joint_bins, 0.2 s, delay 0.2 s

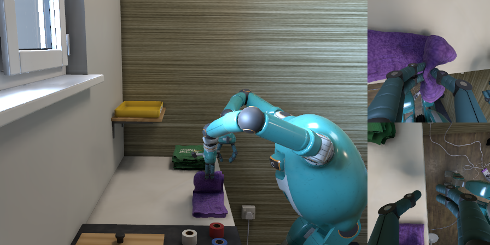R joints 124 91 -95 137 -78 77 69, 363 -240 113, 0 0 -100, -100 -1 0, 29, tips 0 -24 145, 12 22 147, -12 22 147. L joints 135 55 -107 106 -62 52 -23, 473 20 119, 0 -29 -96, 0 -96 29, 5, tips 0 12 144, 12 -10 145, -12 -11 145. Torso joints 404. Base. Camera 595 1582 702, 0 -98 -21, -100 0 1

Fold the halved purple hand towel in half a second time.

128 128 128 128 128 128 128 59 128 128 128 128 128 128 128 128 128 121 143 128 134 128 122 116 0 128 128 128 128 128 128 128 128 128 128 128 128 128
